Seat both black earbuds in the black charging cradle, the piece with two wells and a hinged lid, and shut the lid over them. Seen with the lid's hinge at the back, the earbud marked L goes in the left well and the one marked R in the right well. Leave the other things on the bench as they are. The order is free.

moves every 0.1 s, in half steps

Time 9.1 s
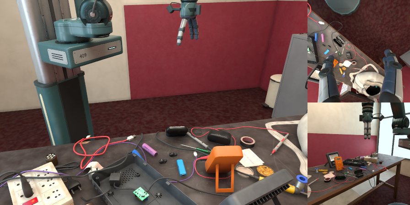C526 R532536461500600500557500582106t500437622i510562623m490562623e477459459

R496498499t500501500i500499500m500499500
R495504493500502500500t500509500i500491500m500491500
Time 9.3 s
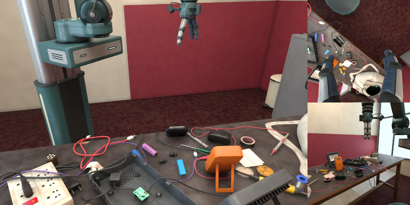C526 R532536461500600500557500582106t500437622i510562623m490562623e477459459

R491516483500504500500t500512500i500488500m500488500
R487528472500508500500t500511500i500489500m500489500
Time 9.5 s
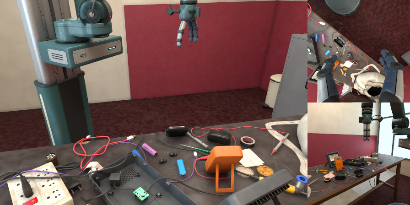C526 R531539458500600500558500581093t500446623i510553624m490553624e477460458

R485538460500512500500t500509499i500490499m500490499
R480550447500518498500t500507499i500490499m500490499
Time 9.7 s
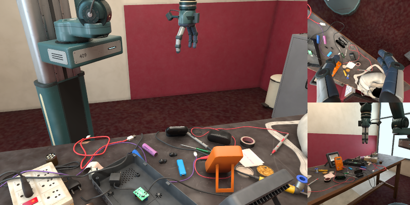C526 R529544454499600500563500578083t500451622i510548623m490548623e478460456

R475560437500524498500t500506500i500489500m500489500
R474566432500528500500t500506500i500490500m500490500
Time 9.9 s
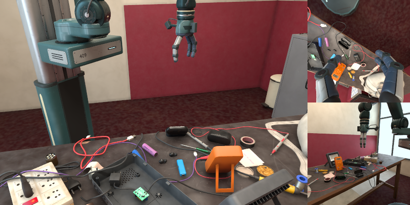C526 R527551446500600500570500571073t500454622i510541623m490541623e479461453

R474570432500530500500t500506500i500495500m500495500
R474574432500532498500t500507500i500496500m500496500
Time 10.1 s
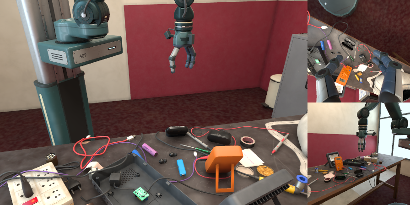C526 R524559439500600500578500563066t500458622i510538623m490538623e481464448

R474574432500534498500t500498500i500499500m500499500
R474574434500534500500t500504501i500492500m500492500
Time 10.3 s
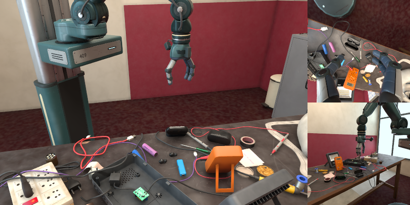C526 R522568431500600500586500552064t500458622i510537623m490537623e483467443

R474576436500534500500t500501500i500499500m500499500
R477574437498532498500t500505500
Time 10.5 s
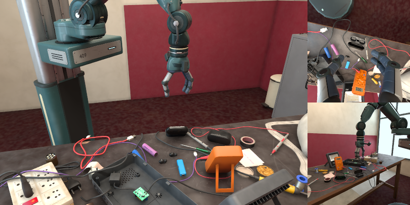C526 R519576424500600501592500540059t500460623i510534623m490534623e486472437

R479572441498528498500i500499500m500499500
R480568447500524498500t500511499i500492499m500492499
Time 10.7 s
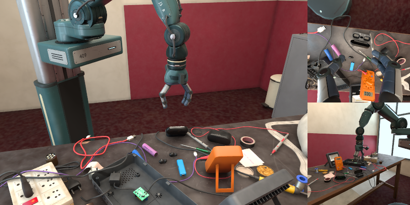C526 R518584418500600500595500531058t500462623i510534623m490534623e489477432

R482560455500520500500t500502500i500501500m500501500
R483550462500516500500
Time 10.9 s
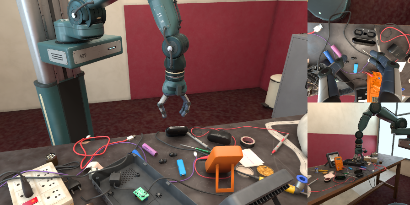C526 R516591413499600500597500524051t500467622i510532623m490532623e490483427

R487542470500512498500t500496500
R490532477498508498500
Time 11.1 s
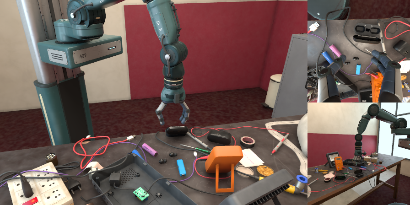C526 R515595410500600500598500520057t500464622i510535623m490535623e490487424

R493524483498506500500
R494514491500504500500
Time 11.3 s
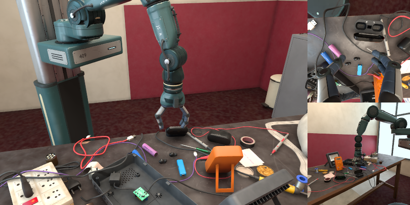C526 R514598409500600500598500518058t500463622i510536623m490536623e491490423

hold
R498500498
hold
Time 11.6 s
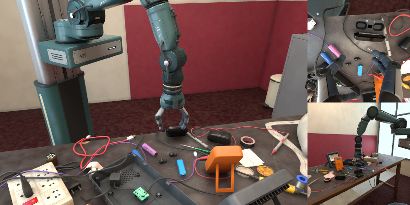C526 R514598408500600500598500518058t500463622i510536623m490536623e491490422

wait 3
R496498501
R496496501
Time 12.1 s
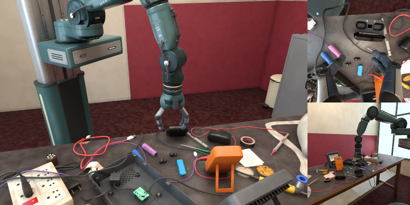C526 R514598408500600500598500518058t500463622i510536623m490536623e491490422

hold
hold
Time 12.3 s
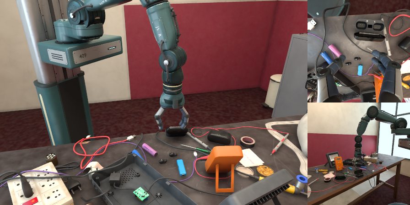C526 R514598408500600500598500518058t500463622i510536623m490536623e491490422

R497500496t500501500i500499500m500499500
R497502484500502500500t500509500i500491500m500491500
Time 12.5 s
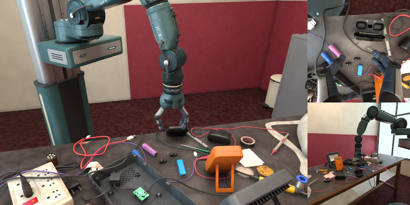C526 R514598408500600500598500518058t500463622i510536623m490536623e491490422

R497506470500504500500t500503500i500498500m500498500
R496514454500506498500t500511498i500492499m500492499
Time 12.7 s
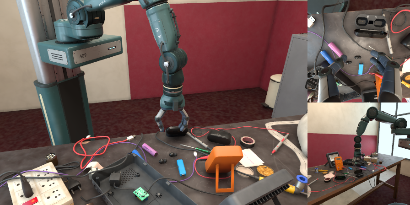C526 R514599405500600500599500516049t500468622i510531623m490531623e490492420

R496522446500508498500t500505500i500495500m500495500
R496532454500508500500t500505500
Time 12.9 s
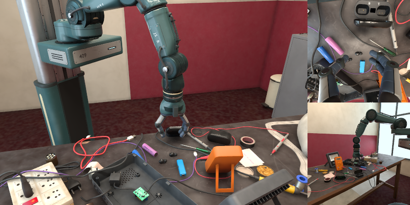C526 R514601399500600500599500513042t500472621i510529623m490529623e489495416

R496538468500506500500t500503501i500495501m500495501
R499534482t500507499i500494499m500494499
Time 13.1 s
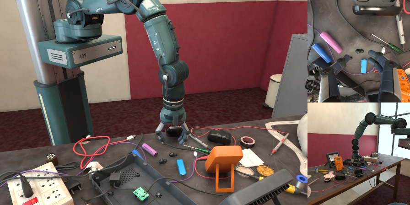C526 R514606395500600500599500511039t500473622i510526623m490526623e489500414

R499526492t500517495i500487497m500487497
R498514498t500504499i500496499m500496499
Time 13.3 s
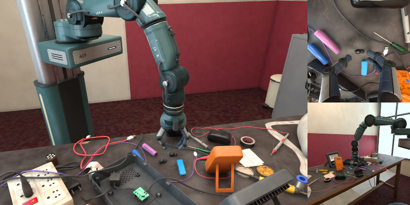C526 R514609394500600500599500510028t500479621i510522622m490522622e489504413

Rt500496501i500502501m500502501
hold
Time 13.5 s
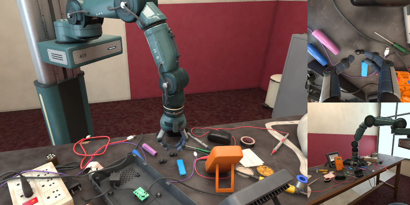C526 R514609394500600500599500511024t500481621i510519622m490519622e489504413

hold
hold
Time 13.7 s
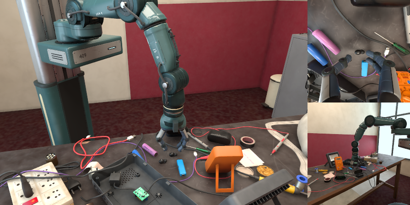C526 R514609394500600500599500511032t500476622i510523623m490523623e489504413

R498498500500502500500
hold
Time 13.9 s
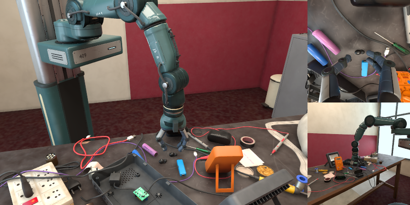C526 R514609394500600500599500510033t500476622i510523623m490523623e489504413

hold
R498506500500498500500
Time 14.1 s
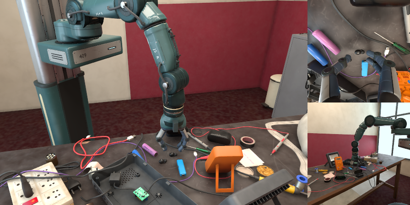C526 R514609394500600500600500510034t500476622i510523623m490523623e489504413

R498514500
R498518500
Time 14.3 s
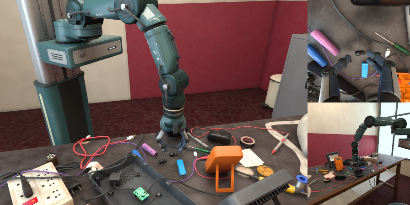C526 R514611394500600500599500511034t500476622i510523623m490523623e489506413

R500518500500498498500
R500516500
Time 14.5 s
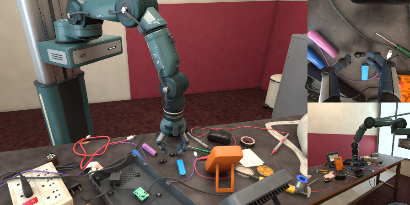C526 R514613394500600500599500511034t500476622i510523623m490523623e489508413

R500510498
R498504500
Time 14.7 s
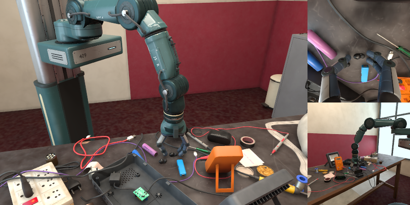C526 R514615394500600500599500511034t500476622i510523623m490523623e489509413

R498500500
hold
Rt500504500i500495500m500495500
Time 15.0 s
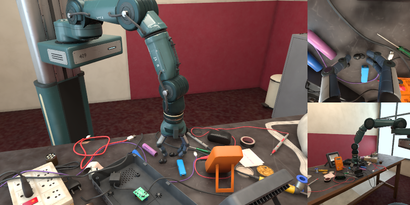C526 R514615394500600500599500511034t500476622i510523623m490523623e489509413

Rt500511500i500489500m500489500
Rt500503499i500497499m500497499
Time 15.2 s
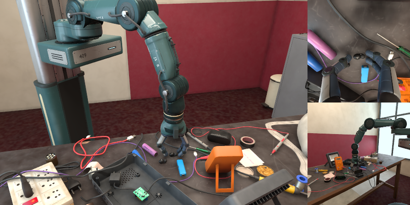C526 R514615394500600500599500511027t500479622i510520623m490520623e489509413

Rt500502500i500497500m500497500
Rt500501500i500499500m500499500
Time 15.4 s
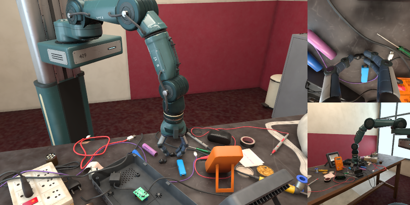C526 R514615394500600500599500511022t500481622i510517623m490517623e489509413

Rt500505499i500495499m500495499
Rt500506499
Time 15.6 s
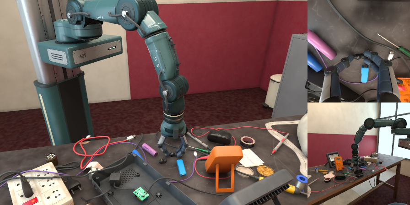C526 R514615394500600500599500511022t500481622i510517623m490517623e489509413

Rt500500501i500499500m500499500
Rt500503499i500497499m500498499
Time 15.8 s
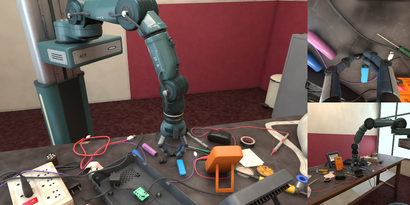C526 R514615394500600500599500511019t500483622i510516623m490515623e489509413

hold
Rt500505498i500495499m500497499
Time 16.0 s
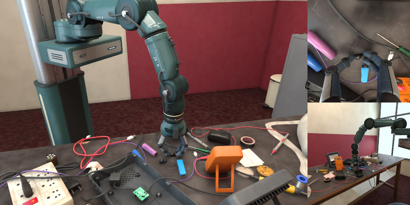C526 R514615394500600500599500511018t500483622i510516623m490515623e489509413

hold
hold
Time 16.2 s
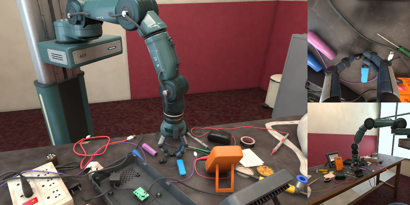C526 R514615394500600500599500511018t500483622i510516623m490515622e489509413

R498486500m500498500
R498470500
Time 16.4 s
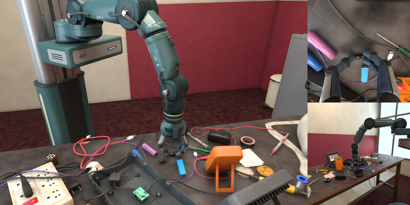C526 R514614394501600500599499511018t500483622i510516623m490515623e489508413

R496452503
R499438506500502500500
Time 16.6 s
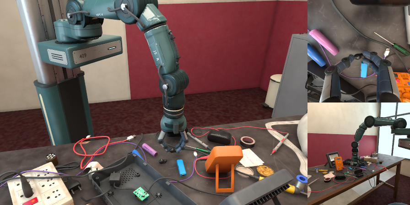C526 R514609394501600500599499511018t500483622i510516623m490515623e489503413

R507432525500506502500
R515434550500508502500
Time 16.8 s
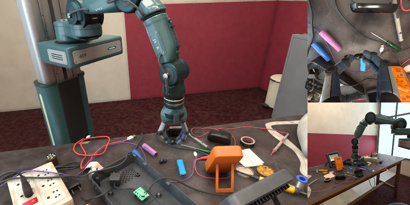C526 R515601396500600500600500509018t500483622i510516623m490515623e489497416

R523456573500508500500
R528482586500508500500
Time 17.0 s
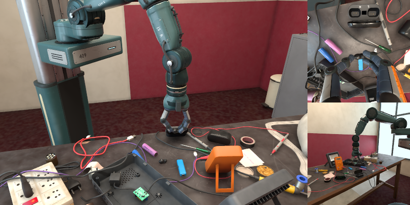C526 R517597402500600500600500507018t500483622i510516623m490515623e491491421

R525496585500508500500
R521500573500506500500
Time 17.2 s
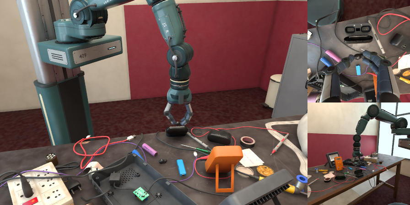C526 R521596414500600499600500503018t500483622i510516623m490515623e494489427

R519502560502504500500
R515504548502504500500
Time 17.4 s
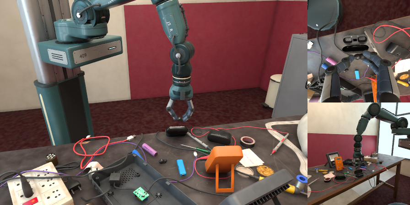C526 R523596420500600500600500502018t500483622i510516623m490515623e497489432

R508510533
R504514520
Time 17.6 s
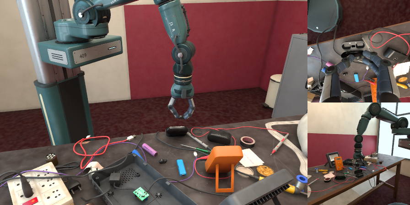C526 R524597424500600500600500500018t500483622i510516623m490515623e498490434

R499510508
R498502502
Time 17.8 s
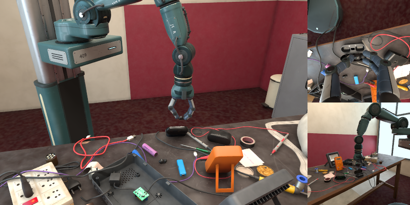C526 R524599426500600500600500500018t500483622i510516623m490515623e499491435

hold
hold
hold
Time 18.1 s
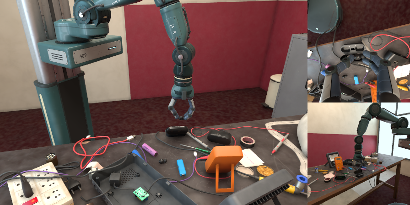C526 R525599426500600500600500500018t500483622i510516623m490515623e499491435

R500514498
R500530498
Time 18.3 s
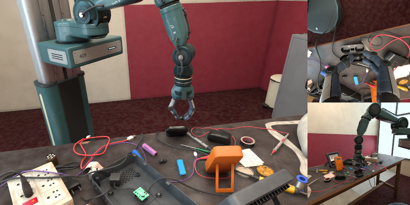C526 R525600426500600500600500501018t500483622i510516623m490515623e500492435

R499538496
R499540496
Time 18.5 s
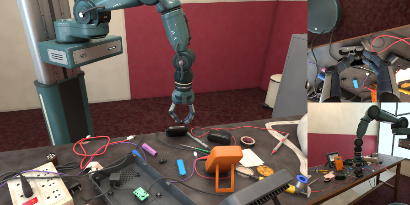C526 R525604425500600500600500501018t500483622i510516623m490515623e501496434

R497532496
R497520496t500503499i500497499
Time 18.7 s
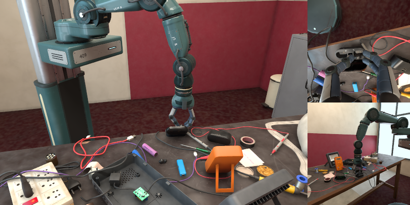C526 R525608425500600500600500501018t500483622i510516623m490515623e502499434

R498510498t500501500i500499500m500499500
R498502498t500499500i500501500m500501500
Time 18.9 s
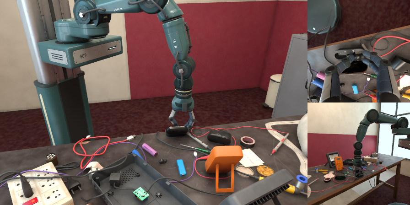C526 R525610425500600500600500501018t500483622i510516623m490515623e502501434

Rt500498500i500502500m500502500
Rt500497500i500504500m500504500
